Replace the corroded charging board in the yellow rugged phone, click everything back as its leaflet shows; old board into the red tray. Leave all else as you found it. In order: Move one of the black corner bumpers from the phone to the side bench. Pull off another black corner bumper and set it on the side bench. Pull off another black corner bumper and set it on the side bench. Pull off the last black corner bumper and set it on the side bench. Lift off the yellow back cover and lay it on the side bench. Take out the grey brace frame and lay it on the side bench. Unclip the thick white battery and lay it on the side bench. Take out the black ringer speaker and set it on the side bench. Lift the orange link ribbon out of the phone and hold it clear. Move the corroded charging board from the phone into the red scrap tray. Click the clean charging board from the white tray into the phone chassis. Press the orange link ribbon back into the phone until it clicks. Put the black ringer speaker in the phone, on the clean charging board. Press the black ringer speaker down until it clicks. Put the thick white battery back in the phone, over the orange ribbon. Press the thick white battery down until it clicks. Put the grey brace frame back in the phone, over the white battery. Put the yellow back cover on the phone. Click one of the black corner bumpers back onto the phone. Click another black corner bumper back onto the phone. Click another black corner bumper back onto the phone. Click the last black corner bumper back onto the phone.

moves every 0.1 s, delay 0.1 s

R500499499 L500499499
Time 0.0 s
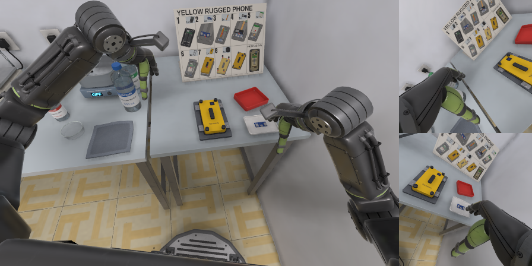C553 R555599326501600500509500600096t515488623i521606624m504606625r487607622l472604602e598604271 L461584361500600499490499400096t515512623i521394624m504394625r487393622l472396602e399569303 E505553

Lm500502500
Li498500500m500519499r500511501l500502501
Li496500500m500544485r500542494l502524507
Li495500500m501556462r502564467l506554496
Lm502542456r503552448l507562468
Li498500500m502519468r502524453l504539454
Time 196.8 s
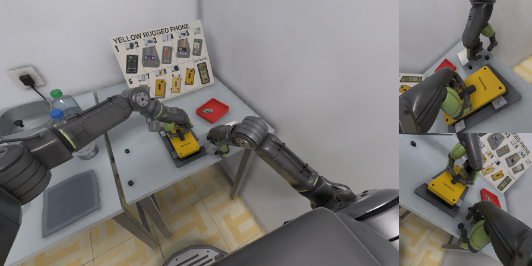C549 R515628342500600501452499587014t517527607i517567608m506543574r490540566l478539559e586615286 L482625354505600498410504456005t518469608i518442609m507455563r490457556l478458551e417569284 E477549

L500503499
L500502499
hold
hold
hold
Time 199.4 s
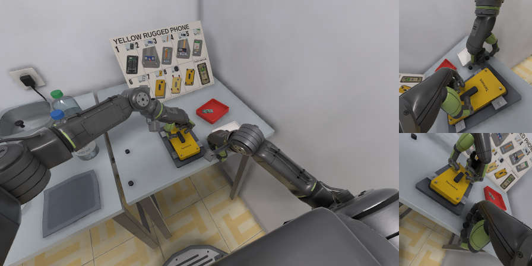C549 R514634342500600501452499588013t517527606i517567607m506543574r490540566l478539559e586616283 L482625354505600498410504457014t517473606i517433608m507457574r490459564l478460558e417568285 E477549

Lr500501501
Ri500501502
hold
R500501498t500505500i500495501 L498499498500499500500l501501501
R500498498 L492499497500496500500
R500495498i500495500 L483498495500493500500
Rt500502500i500495500 L475498493500489500500
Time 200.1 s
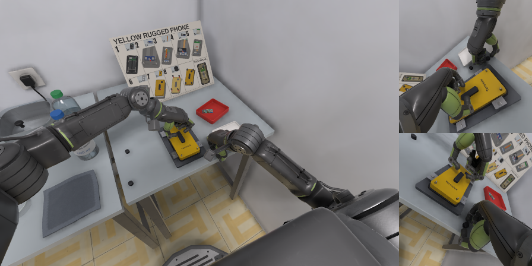C549 R514634342500600501452499588008t517530607i518563608m506543574r490540566l478539559e586616283 L481624354505600498411504454013t518473606i517433608m507457574r490460566l479461560e415568284 E477549

R499496499t500502500i501494500 L469498491500485501500
L465498490500483501500e469487484
Rt500499499i500499499 L463498490500483501500
Rt501502498i501498497m500500499r500500499l501500499 L463498490499482501500
Rt501504497i501496496m500500497r500500497l501500497 L463499490499482501500
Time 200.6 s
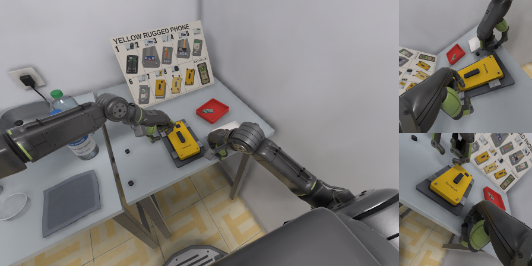C549 R514633342501600501452500587004t517532607i518558609m506543574r490540566l478539559e586616284 L464623350504600499427502432013t518473606i517433608m507457574r490460566l479461560e400562276 E477549

Rt501505498i501496498 L463499490500482501500
Rm500500497r500500497 L463499490500482501500e479489481
Rt500501500i500496499m500500497r500500497l500500498 L464498490500482500500e481491481
Rm500500497l500500498 L464500490499482500500e483495481
Rm500500497r500501498l500501498 L466505491499483501500e486498483
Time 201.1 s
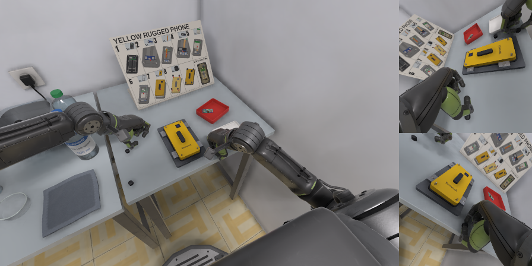C549 R514633342501600501452500587003t518533606i519559608m506544570r490540562l479539556e586616284 L445623345503600500454501411013t518473606i517433608m507457574r490460566l479461560e388557265 E477549

L471511493500486501500
Rt500501499l500501499 L482514495500491501500
Rt500502499i501495498m500501499r499501499 L491515497
Rt500501499i501496498m500501498r499501498l500501499 L497509498
Rm500500499r499501499 L499503499
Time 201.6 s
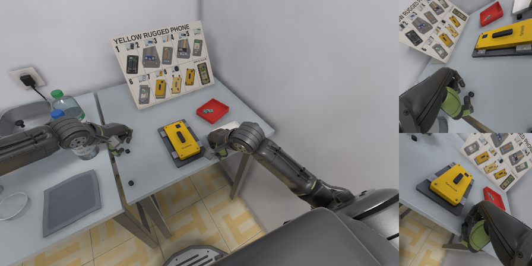C549 R514633342501600501452500587003t518533606i518559608m506544567r490541560l479540554e586616284 L432629343502600499473500404013t518473606i517433608m507457574r490460566l479461560e383559259 E477549

Rt500502499
Rt500501499 L501499499
hold
R500499499
R500498499l500499501
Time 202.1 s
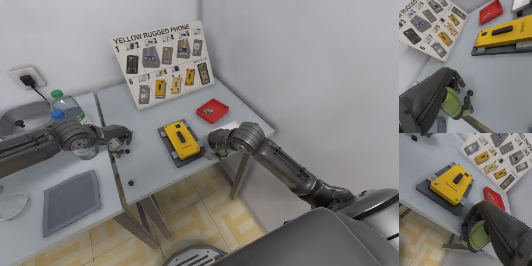C549 R514633342501600501452500588003t518533606i518559608m506544566r490542559l478541553e586616284 L432630342501600499473500404013t518473606i517433608m507457574r490460566l479461560e383560259 E477549

R500496499m500500501
R500494499
R500489499
R499485500
R495479500499500500500
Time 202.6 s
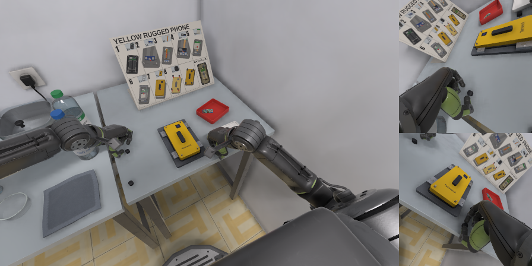C549 R514630341501600501451500587003t518533606i519558608m506544567r490542559l478540554e586615285 L432630342501600499473500404013t518473606i517433608m507457574r490460566l479461560e383560259 E477549

R490476500
R480479501499500500500
R472486501498500499500
R470493501
R474498500499500499500
